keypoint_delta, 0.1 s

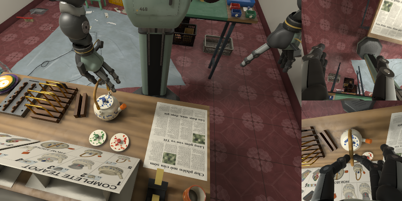R -212 473 424, -1 100 0, 97 1 -24, 6, tips 0 -13 144, 23 78 145, 0 11 146, -23 77 145. L 435 415 462, 0 100 0, -100 0 5, 126, tips 0 76 145, 23 -74 147, 0 -74 147, -23 -74 147. Base. Camera 1506, 0 82 57, 100 0 0

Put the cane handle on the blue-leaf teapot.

R500502500505500498494500501t500509496i500500500m500485493r500500500 L500500500500500500500500500 B500500500
